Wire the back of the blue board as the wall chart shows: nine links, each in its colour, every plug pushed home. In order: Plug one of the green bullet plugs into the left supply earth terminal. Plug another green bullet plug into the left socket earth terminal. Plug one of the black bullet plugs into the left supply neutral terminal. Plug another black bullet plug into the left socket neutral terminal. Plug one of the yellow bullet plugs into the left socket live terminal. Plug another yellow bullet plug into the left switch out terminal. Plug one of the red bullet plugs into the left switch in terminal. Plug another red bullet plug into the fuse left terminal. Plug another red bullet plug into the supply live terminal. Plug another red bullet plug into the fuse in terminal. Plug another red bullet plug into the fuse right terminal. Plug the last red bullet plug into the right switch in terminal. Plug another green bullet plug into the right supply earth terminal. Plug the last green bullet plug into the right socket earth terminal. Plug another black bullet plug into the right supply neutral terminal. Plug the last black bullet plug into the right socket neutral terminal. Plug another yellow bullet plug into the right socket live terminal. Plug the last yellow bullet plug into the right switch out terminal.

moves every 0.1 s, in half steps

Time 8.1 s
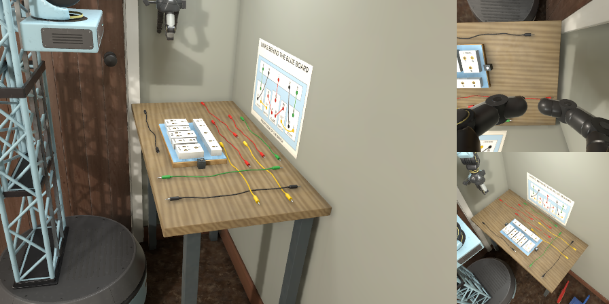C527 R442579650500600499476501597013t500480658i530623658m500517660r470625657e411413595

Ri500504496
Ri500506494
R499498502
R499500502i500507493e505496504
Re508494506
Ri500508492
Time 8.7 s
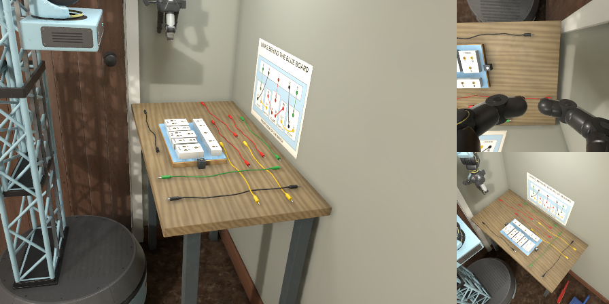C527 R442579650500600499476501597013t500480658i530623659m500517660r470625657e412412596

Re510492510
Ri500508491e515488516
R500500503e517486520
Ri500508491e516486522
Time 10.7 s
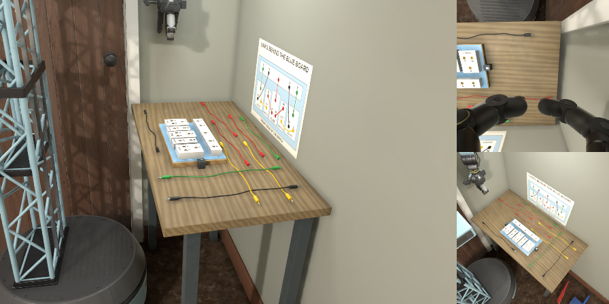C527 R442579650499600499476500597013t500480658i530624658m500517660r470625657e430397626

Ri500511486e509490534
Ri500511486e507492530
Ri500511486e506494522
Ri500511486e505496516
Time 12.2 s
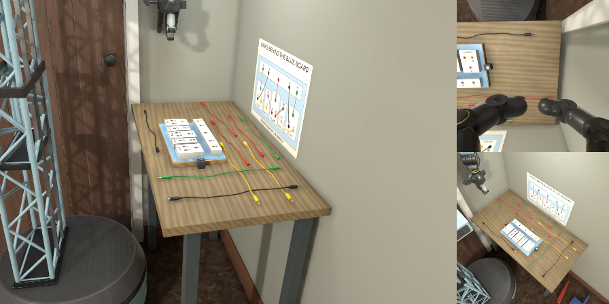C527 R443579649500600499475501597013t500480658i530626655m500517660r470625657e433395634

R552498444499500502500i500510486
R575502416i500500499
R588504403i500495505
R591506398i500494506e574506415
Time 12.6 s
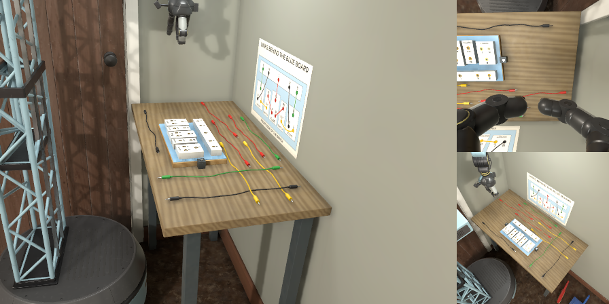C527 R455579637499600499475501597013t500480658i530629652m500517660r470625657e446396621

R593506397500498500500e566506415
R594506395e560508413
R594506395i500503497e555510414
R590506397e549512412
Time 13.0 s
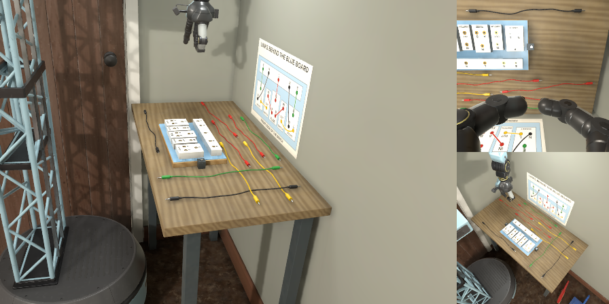C527 R477581612498600499474500597013t500480658i530622659m500517660r470625657e460398601

R590506400500500500500i500504496e545514406
R591506398e543518400
R593508397501500498500e540520397
R593508397502500497500e534522395
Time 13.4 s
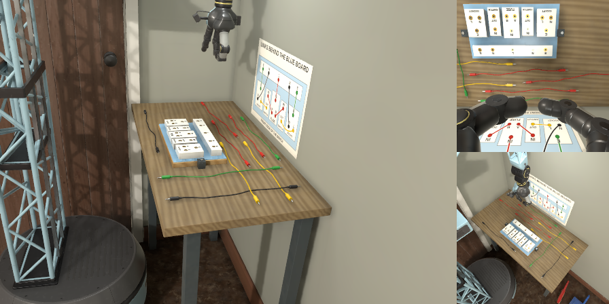C527 R497583590498600500474500597013t500480658i530622659m500517660r470625657e470401579

R593506397502498497500e528524396
R593506397504498495500
R593508397503498492500
R592508394504498491500
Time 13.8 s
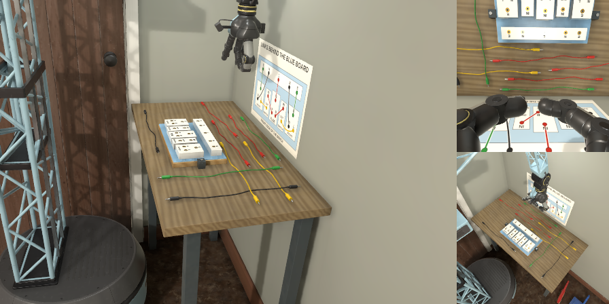C527 R517584568501600502472498596013t500480658i530622659m500517660r470625657e475407556

R590512397506498489500
R589522399508498486500
R584544405508498486500
R571576418508498486500
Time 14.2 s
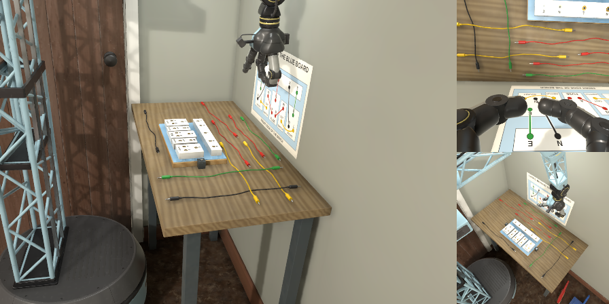C527 R534588549508599506471496596013t500480658i530622659m500517660r470625657e477418532

R554602438508498486500
R537620460507498488500
R521628476504500488500
R515632486504500488500
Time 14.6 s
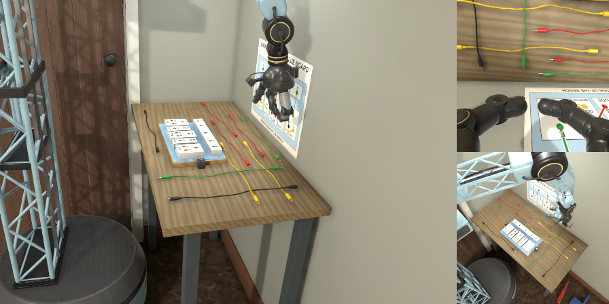C527 R546614536516598512469493595013t500480658i530622659m500517660r470625657e483443517

R513632490504498491500
R511628488504498491500
R507618490503500492500
R504590498
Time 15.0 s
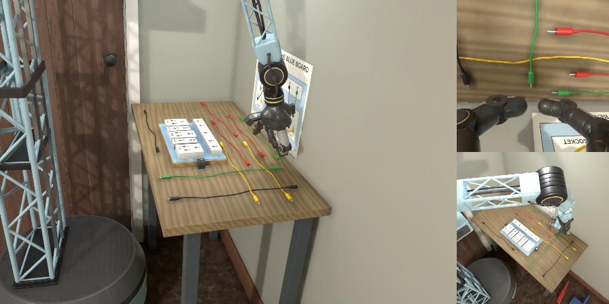C527 R549641533520597515468492594013t500480658i530622659m500517660r470625657e484470510

R501558506
R499528504500500497500
hold
hold
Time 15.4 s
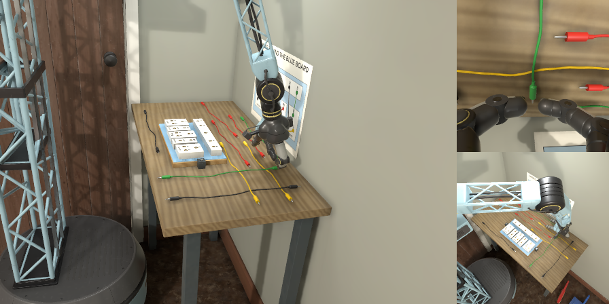C527 R549649533522596516468492594013t500480658i530622659m500517660r470625657e484478510

hold
hold
hold
R499502502
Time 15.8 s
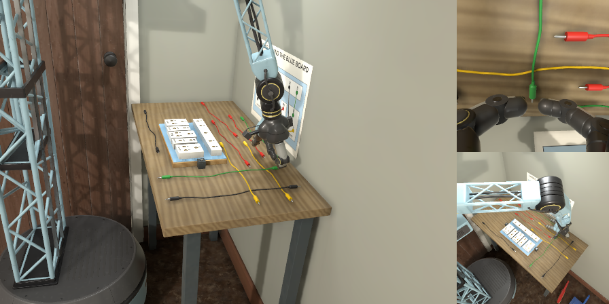C527 R549649533522596515468492594013t500480658i530622659m500517660r470625657e484478510

R498506503
R496510505
R496510505
R498510503500498500500
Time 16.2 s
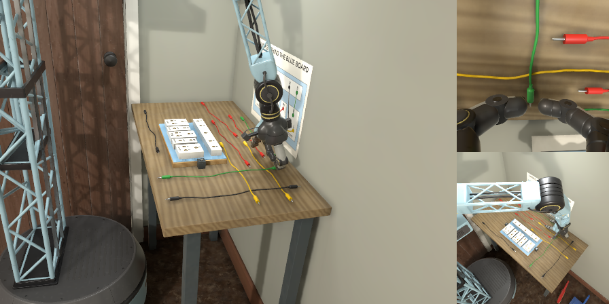C527 R548651534522596516468492594013t500480658i530622659m500517660r470625657e485479510

R499510502
R499510502
R499510502
R499510502
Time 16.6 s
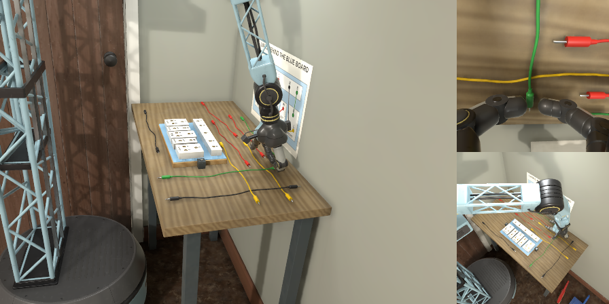C527 R548654534521596516467492594013t500480658i530622659m500517660r470625657e484482510

R500508500
R500508500
R500510500
R500508500
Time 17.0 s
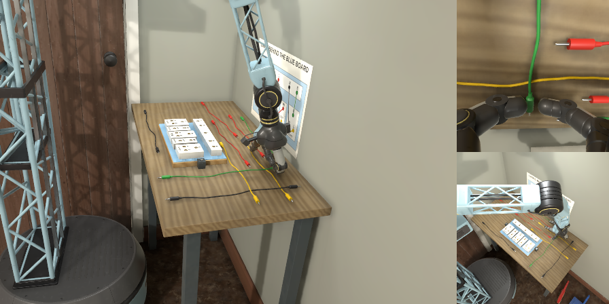C527 R548656534521596516467492594013t500480658i530622659m500517660r470625657e484484511

hold
hold
hold
R500504500
R500506500
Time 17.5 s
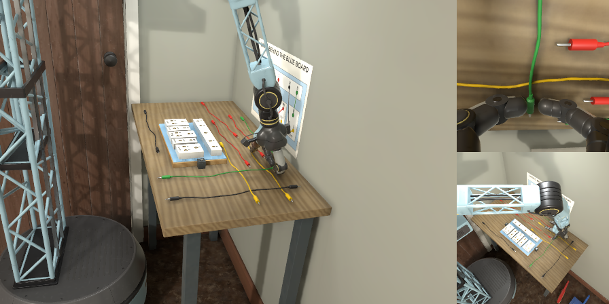C527 R548656534522596516467492594013t500480658i530622659m500517660r470625657e484484511

R500508500
R499500502
R499498502t500499502
Ri500504496
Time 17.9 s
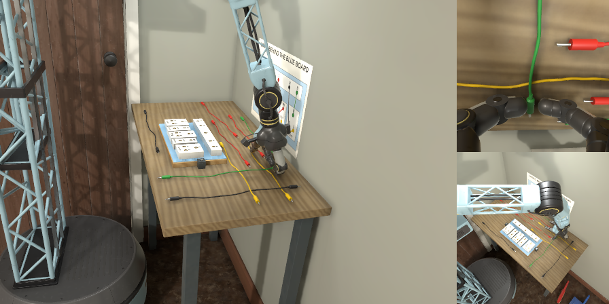C527 R548656534522596516467492594013t500481658i530622659m500517660r470625657e484484511

hold
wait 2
Rt500503500i500502498m500497500
Rt500505500m500495500
hold
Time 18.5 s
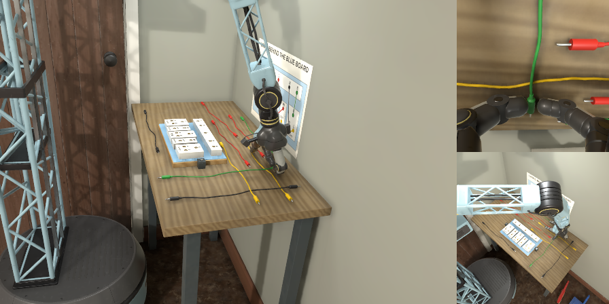C527 R548656534522596516467492594009t500483658i530622660m500515660r470625657e484484511

Rt500504500i500503497m500495500
Rt500499500m500499500
Rt500502498i500502498m500494497r500498502
Ri500501499r500495504
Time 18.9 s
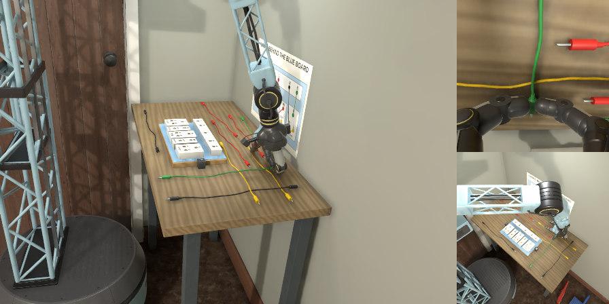C527 R548656534522596516467492594005t500484658i530621660m500513661r470625657e484485511

Rr500494505
Rt500503499i500500499r500495504
Ri500499500m500494497r500495504
R500498500t500504498i500499501r500494505
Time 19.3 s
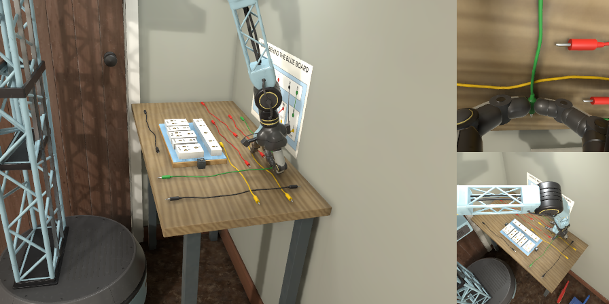C527 R548656534521596516467492594004t500485657i530619662m500512660r470618662e484485510

R500494500i500498502m500492496r500493505
R502488501t500505498i500497502r500492505
R503478502t500506497i500497502m500491495r500494504
R509474504i500496503m500490495r500492505
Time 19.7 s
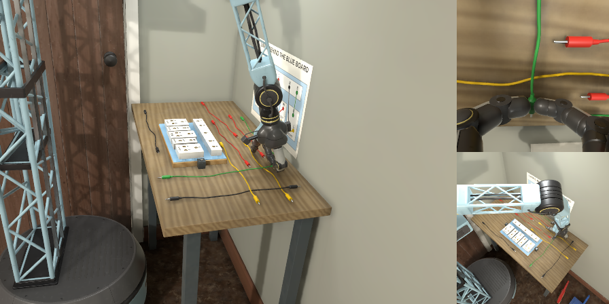C527 R548653534522596516467492594004t500485658i530615665m500512660r470610668e484482511

R515480504t500507497i500493505m500489494r500492505
R514490505i500492505r500492505
Rt500507496r500492504
Ri500495503m500488493r500494503
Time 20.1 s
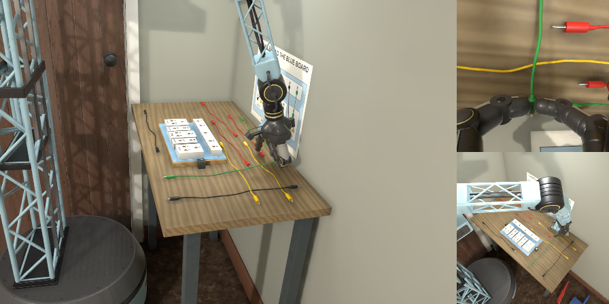C527 R551651535522596516467492594003t500485658i530607670m500512660r470601674e485480511

Ri500493504r500495502
hold
R496500495500506500500i500495503r500497501
R491496486501520498500i500496502
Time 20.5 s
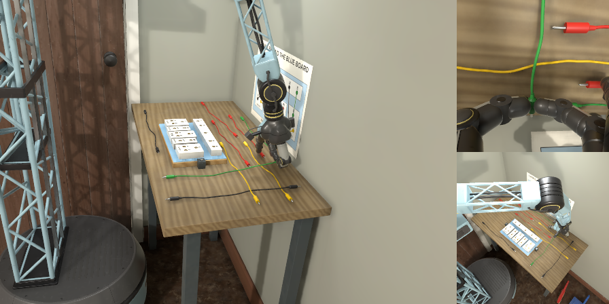C527 R551651535522596515469492595003t500485658i530601674m500512660r470596676e485480512

R482492474503538500500t500508496m500487493
R472488461504560501500t500509495m500485491
R466488452506574499500t500511493i500498500m500482489
R462492447506580499500t500512493m500481488
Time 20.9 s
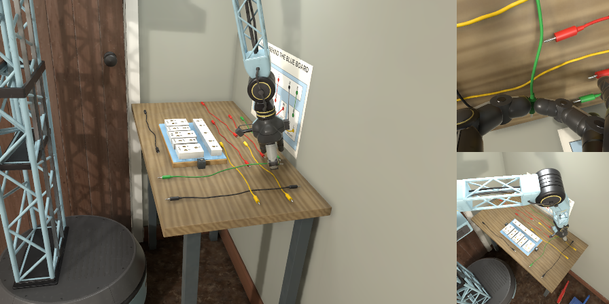C527 R545649527527596508509489599003t500485658i530598675m500512660r470595676e487473515

R462498447507582498500i500498500m500480487r500501500
R463506450507584498500t500513492i500501500m500479487r500502499
R466512452505580496500m500478486r500503499
R471518458505572496500t500514491e506514515
